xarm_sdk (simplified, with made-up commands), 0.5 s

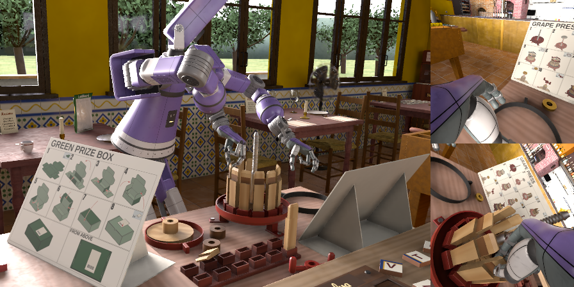R 378 -46 200, 9 -32 -94, 97 24 1, 6, tips 15 36 125, 22 57 126, 5 56 125, -10 35 63. L 502 298 133, 29 -50 -82, -87 -50 0, 68, tips 15 -5 125, 24 -88 125, 6 -88 125, -10 -41 65. Base. Camera 1192 -1328 616, -56 80 -22, 82 58 3
right.set_servo_cartesian([377.7, -45.9, 200.0, 179.4, 19.5, 103.7])
right.set_gripper_position(52)
right.move_thumb(14.7, 35.8, 124.5)
right.move_index(22.2, 57.1, 125.7)
right.move_middle(5.0, 56.3, 125.4)
right.move_ring(-9.6, 34.6, 63.2)
left.set_servo_cartesian([502.3, 298.2, 133.2, 179.9, -35.2, -60.0])
left.set_gripper_position(604)
left.move_thumb(14.7, -5.0, 124.6)
left.move_index(24.0, -88.3, 125.5)
left.move_middle(6.0, -88.3, 125.3)
left.move_ring(-10.0, -40.7, 65.4)
base.move(0.0, 0.0, 0.0)

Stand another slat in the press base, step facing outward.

right.set_servo_cartesian([395.8, -69.1, 237.5, 179.4, 19.1, 101.7])
right.set_gripper_position(258)
right.move_thumb(14.6, 23.3, 124.0)
right.move_index(22.5, 70.1, 125.7)
right.move_middle(6.0, 69.3, 124.9)
right.move_ring(-9.6, 38.6, 65.2)
left.set_servo_cartesian([502.4, 298.2, 133.4, 179.9, -35.2, -60.0])
left.set_gripper_position(605)
left.move_thumb(14.8, -4.6, 124.6)
left.move_index(24.0, -88.4, 125.5)
left.move_middle(6.0, -88.8, 125.3)
left.move_ring(-10.0, -40.8, 65.1)
